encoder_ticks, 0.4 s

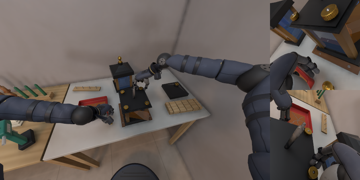R joints 98 32 -101 89 112 -49 -26, 562 -39 181, 0 0 -100, 27 96 0, 31, tips 15 23 124, 24 70 125, 7 70 126, -10 40 66, -21 39 59. L joints 97 56 -123 139 31 -62 87, 410 160 78, 0 0 -100, -97 26 0, 40, tips 15 -20 124, 24 -74 126, 6 -74 125, -10 -40 66, -22 -39 59. Torso joints 695. Base. Head 0 45. Camera 132 0 589, 71 0 -70, 0 -100 0
3160,2416,898,3058,3320,1491,1757,31,15,23,124,24,70,125,7,70,126,-10,40,66,-21,39,59,3146,2681,654,3624,2406,1343,3039,40,15,-20,124,24,-74,126,6,-74,125,-10,-40,66,-22,-39,59,695,0,0,2048,2049,2558

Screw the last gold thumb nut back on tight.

3082,2274,1005,2768,3497,1124,1143,31,14,23,124,24,69,125,7,70,125,-10,40,66,-21,39,59,3145,2681,653,3624,2404,1344,3040,40,15,-19,124,24,-74,126,6,-74,125,-10,-40,66,-22,-39,59,696,0,0,2048,2049,2558
